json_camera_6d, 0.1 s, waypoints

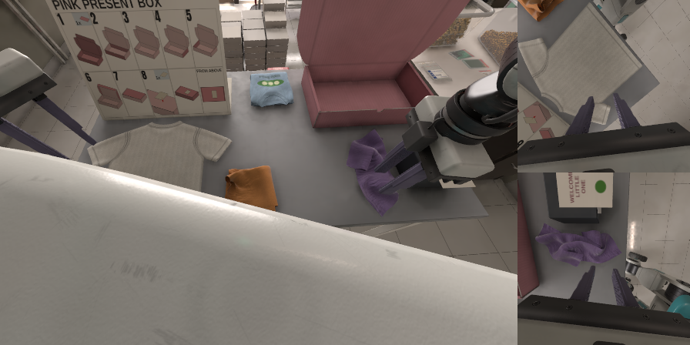R 274 14 404, -1 46 89, -10 88 -46, 40. L -386 -52 392, 0 48 88, -52 75 -41, 46. Base. Head 15 62. Camera 1264, 0 -47 -88
{"right": {"position": [0.274, 0.014, 0.404], "rotation": [0.995, 0.091, -0.038, -0.099, 0.883, -0.460], "gripper": 0.040}, "left": {"position": [-0.386, -0.052, 0.392], "rotation": [0.853, 0.459, -0.249, -0.522, 0.750, -0.406], "gripper": 0.046}, "base": [0.000, 0.000, 0.000], "head": [0.262, 1.084]}

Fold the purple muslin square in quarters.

{"right": {"position": [0.274, 0.013, 0.404], "rotation": [0.995, 0.091, -0.039, -0.098, 0.882, -0.460], "gripper": 0.040}, "left": {"position": [-0.388, -0.050, 0.391], "rotation": [0.861, 0.447, -0.243, -0.509, 0.758, -0.407], "gripper": 0.045}, "base": [0.000, 0.000, -0.154], "head": [0.257, 1.076]}
